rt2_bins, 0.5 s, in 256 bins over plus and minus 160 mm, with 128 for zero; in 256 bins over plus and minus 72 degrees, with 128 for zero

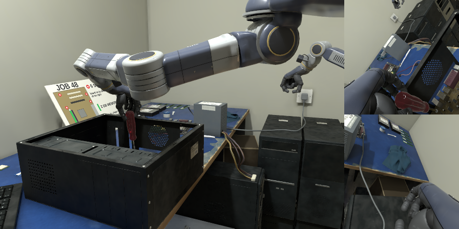R 524 -340 192, 0 0 -100, 99 17 0, 8, tips 18 31 106, 18 63 108, 7 43 74, -10 40 66, -22 39 60. L 483 460 183, 19 -8 -98, -33 93 -14, 22, tips 17 -29 124, 24 -68 125, 4 -64 125, -13 -62 121, -28 -65 109. Base. Camera -439 681 411, 90 -38 -24, -39 -92 -2

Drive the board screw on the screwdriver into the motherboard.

0 128 128 128 128 128 128 235 128 128 128 128 128 128 128 128 128 128 128 128 128 128 128 128 127 128 131 125 102 237 128 128 128 128 128 128 128 128 128 128 128 128 128 128 128 128 128 128
